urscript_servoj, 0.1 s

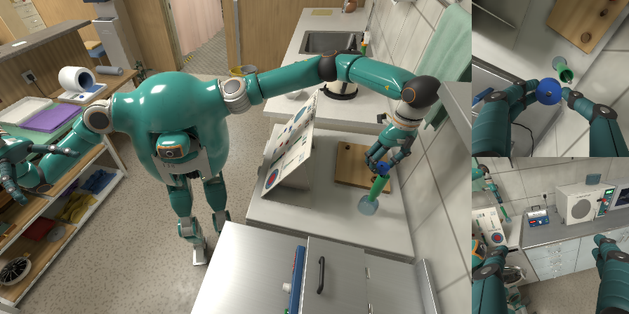R joints 28 54 47 131 -69 93 -87, 330 -278 372, 54 76 -37, 80 -60 -6, 126, tips 0 -75 146, 12 74 147, -12 74 147. L joints 81 104 -66 75 -75 99 82, 378 608 248, 0 0 -100, 1 100 0, 32, tips 0 24 145, 12 -24 146, -12 -26 147. Torso joints 480. Base. Camera 791 148 777, -71 6 -70, 15 99 -7
servoj([0.4926, 0.9508, 0.8239, 2.2832, -1.2039, 1.6259, -1.5223]) # right
rq_move(0) # right
set_thumb([0.000, -0.075, 0.146]) # right
set_index([0.012, 0.074, 0.147]) # right
set_middle([-0.012, 0.074, 0.147]) # right
servoj([1.4201, 1.8200, -1.1547, 1.3115, -1.3171, 1.7233, 1.4367]) # left
rq_move(191) # left
set_thumb([0.000, 0.024, 0.145]) # left
set_index([0.012, -0.024, 0.146]) # left
set_middle([-0.012, -0.026, 0.147]) # left
set_torso([0.480])
set_base([0.000, 0.000, 0.0000])

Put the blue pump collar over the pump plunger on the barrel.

servoj([0.4921, 0.9502, 0.8252, 2.2832, -1.2030, 1.6262, -1.5228]) # right
servoj([1.4372, 1.7645, -1.1477, 1.2045, -1.3619, 1.7497, 1.4627]) # left
rq_move(220) # left
set_thumb([0.000, 0.005, 0.138]) # left
set_index([0.012, -0.010, 0.142]) # left
set_middle([-0.012, -0.009, 0.142]) # left
set_base([0.000, 0.000, -0.0001])
